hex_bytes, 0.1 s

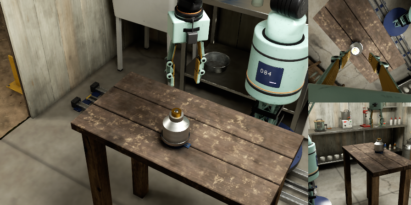R 103 835 1148, -1 100 -1, 98 1 20, 80. Camera 1124, 0 64 77, 100 0 0

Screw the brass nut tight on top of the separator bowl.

80980D7E38008008008C3
